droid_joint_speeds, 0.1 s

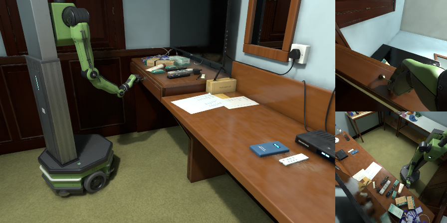R joints 2 -4 53 57 -4, 543 -123 708, 96 -3 -27, 27 -1 96, 0, tips 18 49 121, 18 57 124, 5 46 120, -10 40 60. Torso joints 643. Base. Camera -627 -1569 1226, 66 64 -39, 70 -72 0

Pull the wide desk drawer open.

[0.00, 0.00, -0.01, 0.00, -0.01, 1.00, -0.012, -0.006, 0.019, 0.000, 0.000, 0.000, -0.003, 0.017, 0.014, 0.000, 0.010, -0.016, 0.001, 0.000, 0.000, 0.00]
